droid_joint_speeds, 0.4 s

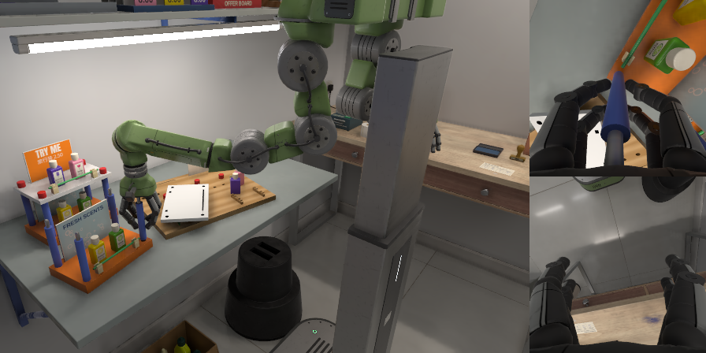R joints 100 -20 76 54 123 143 37, 8 -593 125, 0 0 -100, 97 -24 0, 126, tips 18 -74 147, 18 74 147, -18 74 147, -18 -74 147. L joints 38 -15 72 45 134 129 -43, 410 453 79, -1 -1 -100, 76 65 -1, 17, tips 18 16 147, 18 -17 146, -18 -9 143, -18 7 144. Torso joints 840. Base. Camera -437 958 677, 57 -70 -44, -77 -64 2

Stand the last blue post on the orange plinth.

[0.00, -0.01, 0.01, 0.01, 0.00, 0.01, 0.00, 0.00, 0.000, 0.000, 0.000, 0.000, 0.000, 0.000, 0.000, 0.000, 0.000, 0.000, 0.000, 0.000, 0.00, 0.03, -0.07, -0.02, 0.03, -0.05, 0.02, 0.75, 0.000, 0.020, -0.001, 0.000, -0.011, 0.000, 0.000, -0.028, 0.006, 0.000, 0.033, 0.006, -0.001, 0.000, 0.000, 0.000]
